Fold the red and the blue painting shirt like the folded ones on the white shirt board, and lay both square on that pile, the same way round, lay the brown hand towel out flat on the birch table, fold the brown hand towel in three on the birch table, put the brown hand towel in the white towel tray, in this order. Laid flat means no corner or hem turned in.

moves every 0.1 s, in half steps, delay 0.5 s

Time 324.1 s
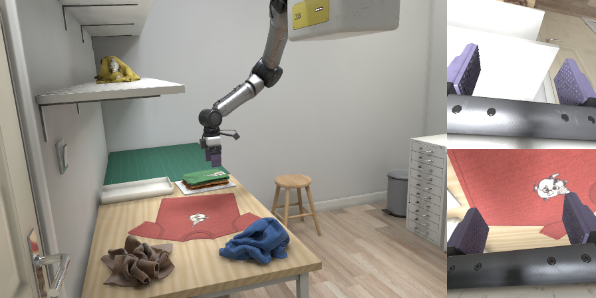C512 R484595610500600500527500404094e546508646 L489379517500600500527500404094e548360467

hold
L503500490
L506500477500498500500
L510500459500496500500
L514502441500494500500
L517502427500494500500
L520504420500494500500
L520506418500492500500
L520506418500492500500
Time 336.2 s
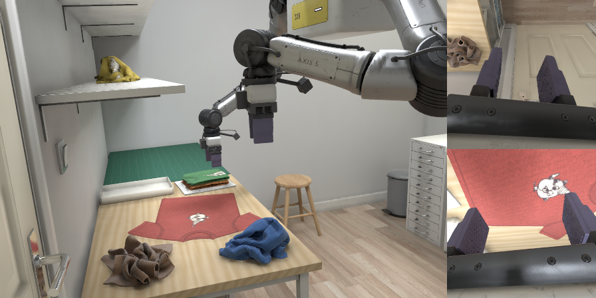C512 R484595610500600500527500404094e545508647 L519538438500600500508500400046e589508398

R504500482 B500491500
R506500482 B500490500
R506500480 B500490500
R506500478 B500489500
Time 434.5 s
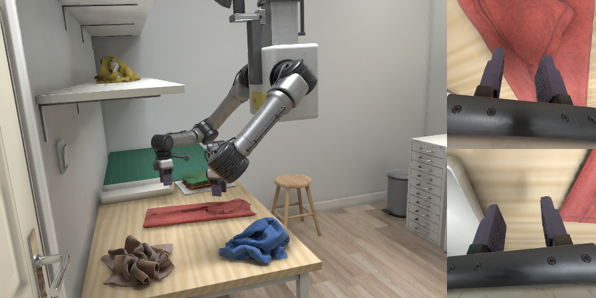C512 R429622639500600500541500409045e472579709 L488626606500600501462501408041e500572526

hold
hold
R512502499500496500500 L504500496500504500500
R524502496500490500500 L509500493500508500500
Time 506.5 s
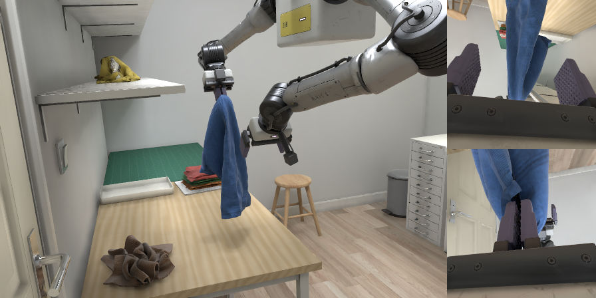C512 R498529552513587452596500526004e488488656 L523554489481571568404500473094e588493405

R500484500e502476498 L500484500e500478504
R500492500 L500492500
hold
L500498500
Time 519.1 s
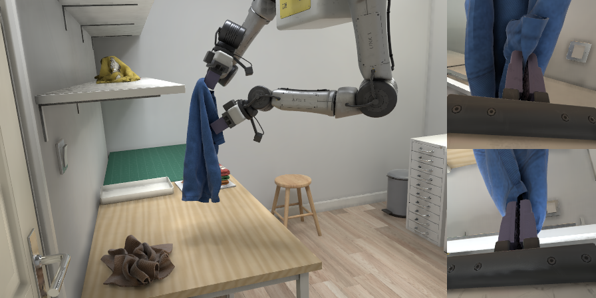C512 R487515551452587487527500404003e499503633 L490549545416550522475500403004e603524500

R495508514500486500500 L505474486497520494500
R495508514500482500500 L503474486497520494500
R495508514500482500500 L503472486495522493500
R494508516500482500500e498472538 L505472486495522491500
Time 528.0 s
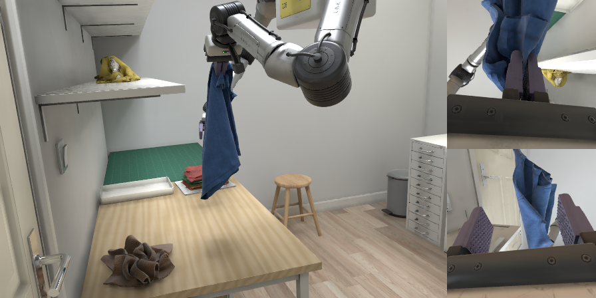C512 R487563591496543410599513502077e527484676 L497503527481571568404500473004e552507438

R503504450476510520494e557562429
R503504452476510518500e552558423
R503504452476508518495e546554418
R504504454476508516500e538546419
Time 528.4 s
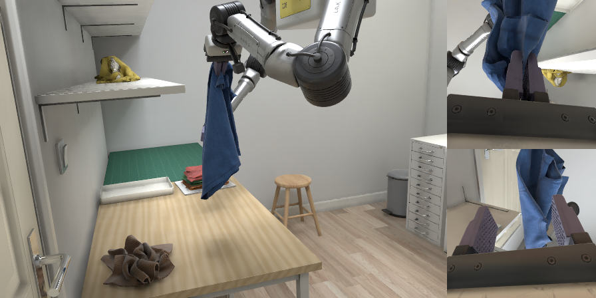C512 R487564580486524404596526492065e540499667 L497503527481571568404500473004e552507438

R504502460481508514500e529536425
R503502470485506511500e520526438
R502502478489504507500e512518455
R499500488494502503500e506510477
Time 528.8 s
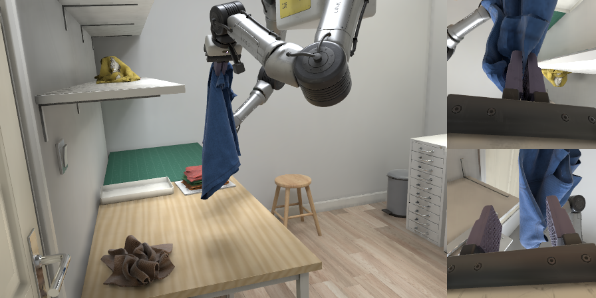C512 R488565570477504403590537480053e552512652 L497503527481571568404500473004e552507438

R500500498498500502497
R500500500500500500497 L500498500
hold
R500500500500500500497
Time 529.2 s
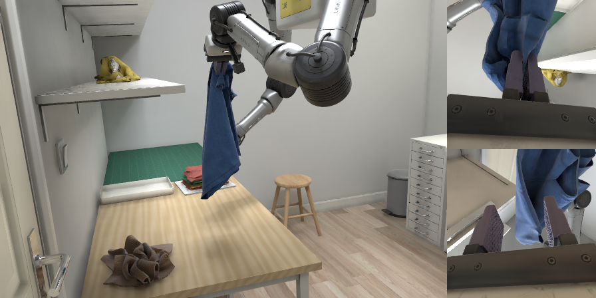C512 R489566562472488405585543470052e559520635 L497503527481571568404500473004e552507438

hold
hold
hold
R499498494
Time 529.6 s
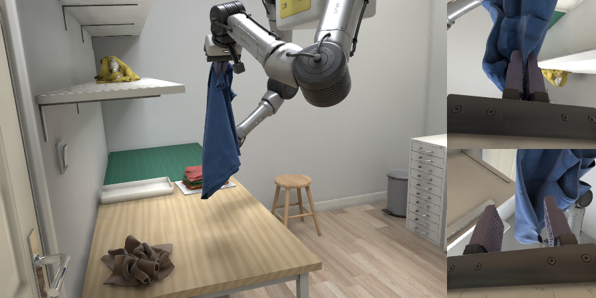C512 R489566561472486405585543468052e560522632 L497502527481570568404500473004e551507438

R497498488e503504486
R496496480e504506478
R494496475e504506476
R493496471e505508470
R493496469502500500500e505510464
R491494467
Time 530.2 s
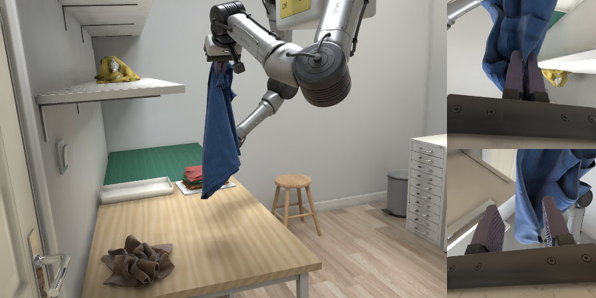C512 R488566561472486405585543468049e560522632 L497502527481570568404500473004e551507438

R489494467
R489494467 L500500500
R491494467
R491496471
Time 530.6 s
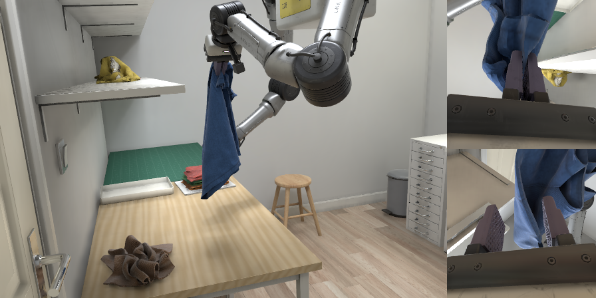C512 R487565555472486405585543468049e560523627 L497502527481571568404500473004e552507438

R490496475
R492496481
R495498485
hold
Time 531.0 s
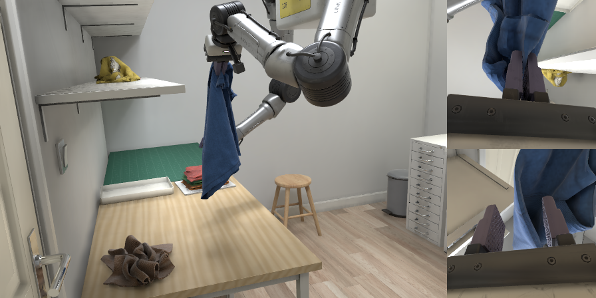C512 R485563548472486405585543469049e560525621 L497502527481571568404500473004e552507438

R500500498
hold
hold
R500500500500500500460
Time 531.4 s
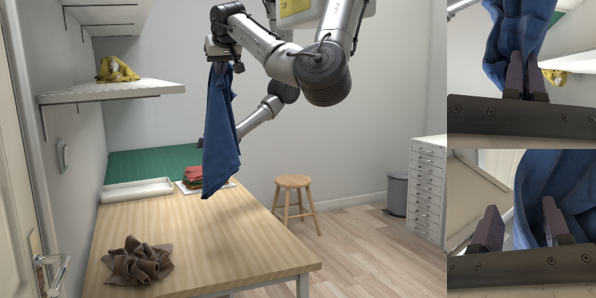C512 R483562542472486405584543469049e558526618 L497502527481571568404500473004e552507438

R500500500500500500460
R500500500500500500460
hold
hold
R500500500500500500460
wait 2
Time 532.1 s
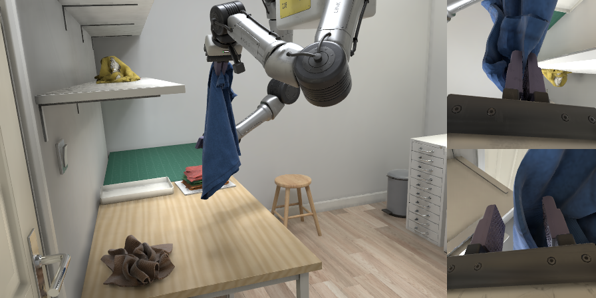C512 R483562541472486405585543469049e558526617 L498502527481571568404500473004e552507438

hold
hold
hold
hold
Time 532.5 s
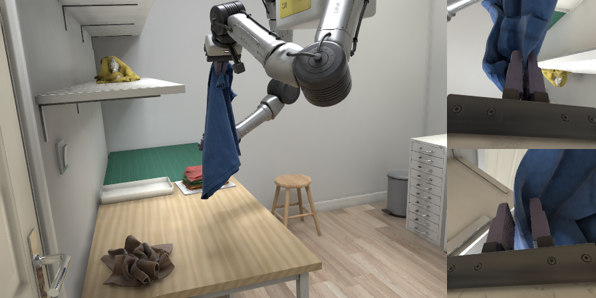C512 R483562541472486405585543469018e558526617 L498502527481571568404500473004e552507438

hold
hold
hold
hold
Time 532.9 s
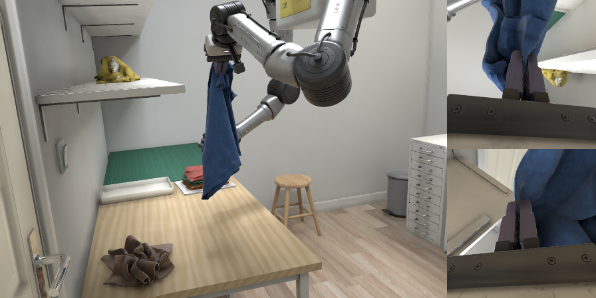C512 R483562541472486405585543469003e558526617 L497502527481571568404500473004e552507438

hold
hold
hold
R499496508502498496500
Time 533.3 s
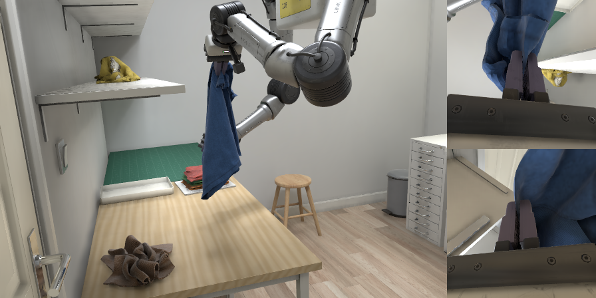C512 R483562541472486405585543469003e558526617 L498502527481571568404500473004e552507438

R498492518507498493500
R499490528511498491500 L500502502
R499488534513496487500 L500504500498500500500
R498484540518494484500e489478575
R498482544520494482500e482472585 L500502500
R500480544520494482500e478468582 L502504500498502500500
R498476542518494482500e472464580 L500506498
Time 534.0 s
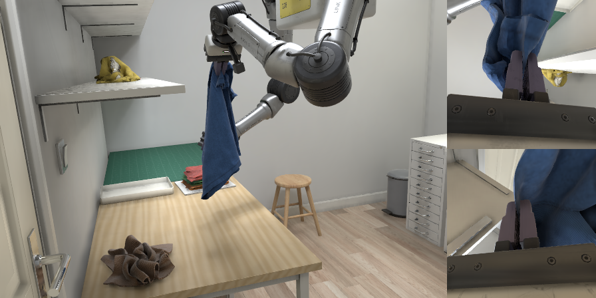C512 R483561544472491404586541471003e558525620 L497502527481570568404500473004e552507438

R498474540518494482500e466458579 L498506498498500500500
R498474540518494484500e460454577 L500506500
R498474540518494482500 L502506500
R496474540520494482500 L500506500498500498500
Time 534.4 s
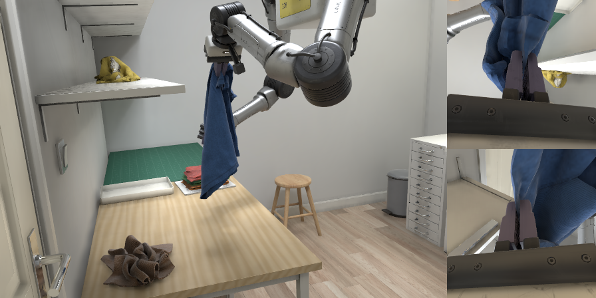C512 R483558553476507403592533480003e556521635 L498503527481571568404500474004e552507438

R496472538520494482500 L500506500
R494470538520492482500 L500506500
R497470536519492486500 L500506498498500500500
R495470534521492492500 L500506498496500500500
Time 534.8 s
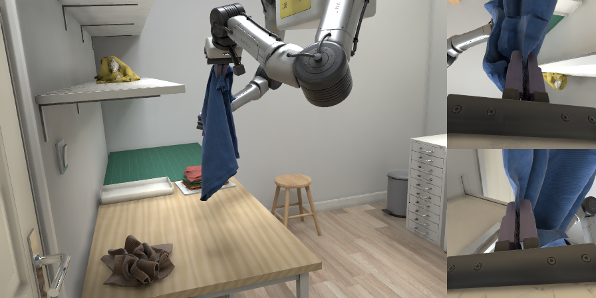C512 R482552562482524405597523488003e549511653 L498505526481572567404500474004e552507438

R495468534522490496500 L500508498494500499500
R493466533524490498500 L500508498
R495464534526490499500 L500510498496502498500
R497464532526488499500 L500512496494502497500
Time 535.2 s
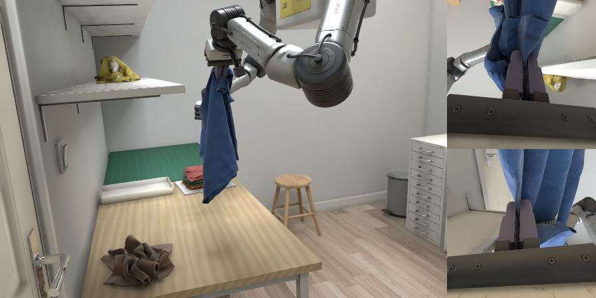C512 R481546570491540409599511495003e538498667 L498506526482573566404500473004e552507438

R495462532524488500500 L498510498494500499500
R495460532524490500500 L498510498494500499500
R495458532524490498500 L498512496494500497500
R493456531524488498500 L498512496494500497500
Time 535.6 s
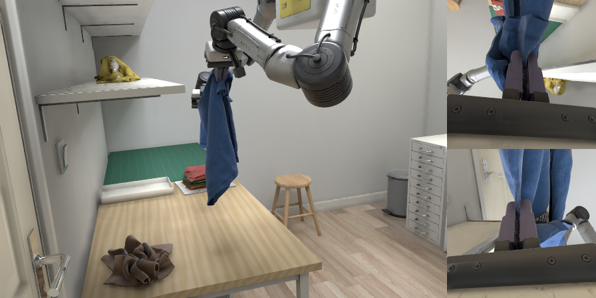C512 R480539578498556417600508503003e528484676 L498508526482575564404500473004e552507438

R493454529524488500500 L500512496
R495454528524490500500 L498512496496500500500
R495458526522490500500 L498512496494500499500
R494460522520490500500 L498510498
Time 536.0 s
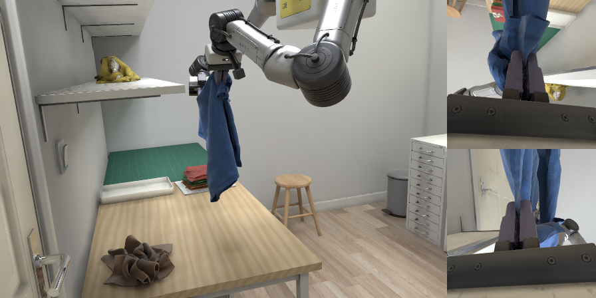C512 R479530585504571430599507513003e522472681 L497510525483578560404500474004e551507438

R496468516516492500500 L500508498496500498500
R499478512512496499500 L500508498
R499490506506498499500
R500496502
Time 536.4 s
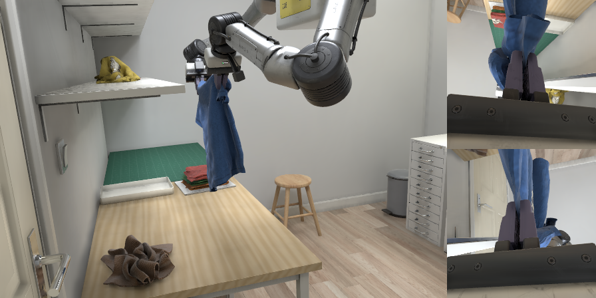C512 R478520592510583444598503522003e518463683 L497513524484581557404500473004e551507438

hold
hold
hold
hold
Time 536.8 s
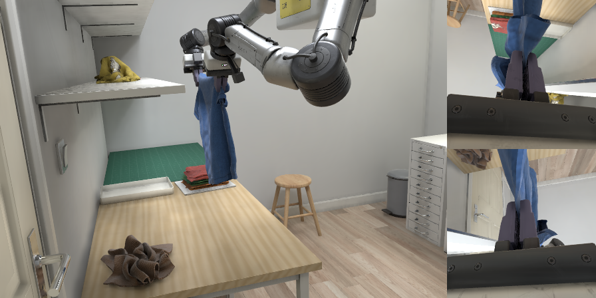C512 R477514595512588455597500526003e516459683 L497515524485582555404500473004e551507438

hold
hold
hold
hold
